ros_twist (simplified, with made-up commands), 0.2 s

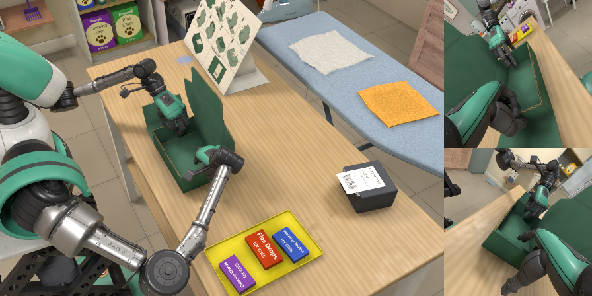R 468 -102 44, 4 14 -99, 1 99 14, 96, tips 15 -12 123, 23 104 125, 7 106 126, -10 41 66, -22 39 60. L 453 118 45, 4 -2 -100, -30 95 -3, 8, tips 16 -22 124, 19 -28 92, 4 -61 126, -13 -63 121, -15 -43 98. Base. Camera 131 -896 1026, 31 63 -71, 88 -47 -3

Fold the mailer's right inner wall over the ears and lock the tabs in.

right_twist: {linear: {x: 0.000, y: 0.000, z: 0.000}, angular: {x: 0.00, y: 0.00, z: 0.00}}
right_gripper: {position: 0.096}
right_thumb: {thumb_x: 0.000, thumb_y: 0.000, thumb_z: 0.000}
right_index: {index_x: 0.000, index_y: 0.000, index_z: 0.000}
right_middle: {middle_x: 0.000, middle_y: 0.000, middle_z: 0.000}
right_ring: {ring_x: 0.003, ring_y: 0.002, ring_z: 0.006}
right_little: {little_x: 0.000, little_y: 0.000, little_z: 0.000}
left_twist: {linear: {x: 0.000, y: 0.000, z: 0.000}, angular: {x: 0.00, y: 0.00, z: 0.00}}
left_gripper: {position: 0.009}
left_thumb: {thumb_x: -0.001, thumb_y: -0.012, thumb_z: 0.005}
left_index: {index_x: 0.003, index_y: -0.016, index_z: 0.025}
left_middle: {middle_x: 0.000, middle_y: 0.000, middle_z: 0.000}
left_ring: {ring_x: 0.007, ring_y: 0.001, ring_z: 0.000}
left_little: {little_x: -0.009, little_y: -0.030, little_z: 0.016}
cmd_vel: {linear: {x: 0.000, y: 0.000}, angular: {z: 0.00}}
